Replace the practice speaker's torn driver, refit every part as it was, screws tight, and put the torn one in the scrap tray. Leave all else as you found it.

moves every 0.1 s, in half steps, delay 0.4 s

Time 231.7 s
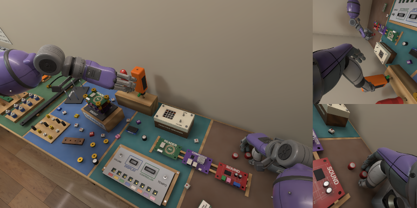C547 R570652322500600500494500600032t514523625i524571626m507570625r490540566e544598231 L461598369540570559416503554080t515501624i521406625m504406626r487405622e353570331

Rt500505500i500493499m500495500
Rt500504500i500493500m500495500
Rt500504500i500494500m500495500
Rt500505500i500495500m500495500
Rt500502499i499498499m499500500
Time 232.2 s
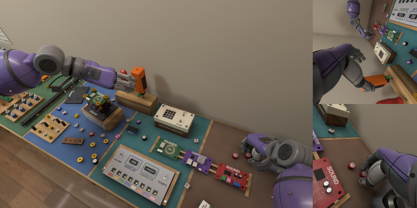C547 R570652322500600500494500600020t515529625i524563626m507565625r490540566e544598231 L461598369540570559416503554080t515501624i521406625m504406626r487405622e353570331

Rt500509497i499495498m499497498r500500499
Rt501516495i498492497m499494497r500500497
Rt502520493i498490496m500492496
Rt502518494r500500497
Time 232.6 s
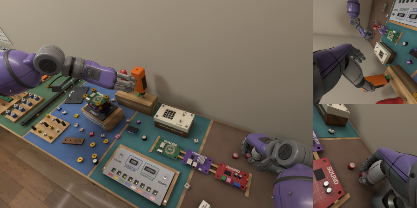C547 R570652322500600500494500600014t515531625i524559626m507561626r490540566e544598231 L461598369540570559416503554080t515501624i521406625m504406626r487405622e353570331

Ri498490497m500492497r500500497
hold
Rr500500497
R500498500
